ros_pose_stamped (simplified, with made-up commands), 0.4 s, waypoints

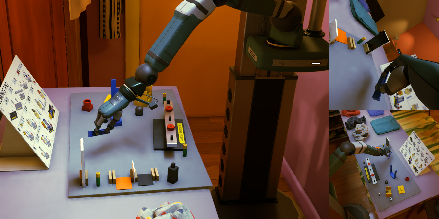R 342 -677 92, -9 -34 -94, 61 -76 22, 15, tips 15 26 124, 15 66 125, 7 45 64. Base. Camera 1711 -646 885, -88 11 -46, 11 99 4
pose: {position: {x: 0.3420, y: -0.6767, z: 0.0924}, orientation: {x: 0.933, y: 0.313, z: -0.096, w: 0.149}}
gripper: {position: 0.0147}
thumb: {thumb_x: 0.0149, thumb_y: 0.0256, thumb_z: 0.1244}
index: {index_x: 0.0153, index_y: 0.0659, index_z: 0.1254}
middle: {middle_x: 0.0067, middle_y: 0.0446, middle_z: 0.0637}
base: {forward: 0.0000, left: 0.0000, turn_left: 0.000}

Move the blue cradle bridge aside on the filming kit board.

pose: {position: {x: 0.3043, y: -0.6878, z: 0.1223}, orientation: {x: 0.980, y: 0.141, z: 0.040, w: 0.138}}
gripper: {position: 0.0000}
thumb: {thumb_x: 0.0154, thumb_y: 0.0368, thumb_z: 0.1214}
index: {index_x: 0.0163, index_y: 0.0545, index_z: 0.1226}
middle: {middle_x: 0.0067, middle_y: 0.0447, middle_z: 0.0636}
